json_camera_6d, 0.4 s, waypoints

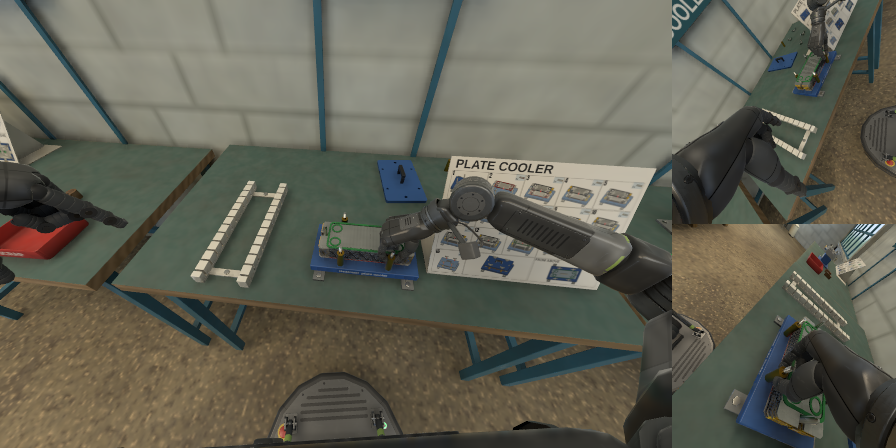R 134 83 547, -3 67 75, -99 -10 5, 5, tips 15 33 124, 16 59 125, 7 45 62, -10 43 56, -22 42 51. L -343 27 283, 0 67 74, -69 54 -49, 70, tips 15 11 123, 15 -105 124, 6 -43 74, -10 -40 66, -22 -39 60. Base. Head -3 46. Camera 538, 0 -67 -74
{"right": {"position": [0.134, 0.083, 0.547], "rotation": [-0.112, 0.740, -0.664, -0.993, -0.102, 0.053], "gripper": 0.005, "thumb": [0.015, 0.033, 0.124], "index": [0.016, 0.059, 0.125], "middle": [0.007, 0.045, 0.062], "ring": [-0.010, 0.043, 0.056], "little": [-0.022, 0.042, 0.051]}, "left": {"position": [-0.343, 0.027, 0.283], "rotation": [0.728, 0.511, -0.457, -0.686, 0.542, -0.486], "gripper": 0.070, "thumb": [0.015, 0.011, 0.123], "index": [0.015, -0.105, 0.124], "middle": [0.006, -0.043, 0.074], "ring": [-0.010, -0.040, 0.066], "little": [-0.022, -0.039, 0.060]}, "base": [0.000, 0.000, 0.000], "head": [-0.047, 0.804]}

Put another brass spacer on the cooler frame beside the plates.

{"right": {"position": [0.134, 0.071, 0.534], "rotation": [-0.111, 0.740, -0.664, -0.993, -0.102, 0.053], "gripper": 0.007, "thumb": [0.015, 0.030, 0.124], "index": [0.016, 0.061, 0.126], "middle": [0.007, 0.045, 0.062], "ring": [-0.011, 0.042, 0.056], "little": [-0.021, 0.041, 0.052]}, "left": {"position": [-0.355, 0.005, 0.362], "rotation": [0.770, 0.474, -0.428, -0.638, 0.573, -0.514], "gripper": 0.043, "thumb": [0.015, -0.009, 0.125], "index": [0.015, -0.087, 0.125], "middle": [0.006, -0.043, 0.074], "ring": [-0.010, -0.040, 0.066], "little": [-0.021, -0.039, 0.060]}, "base": [0.000, 0.000, 0.000], "head": [-0.048, 0.803]}
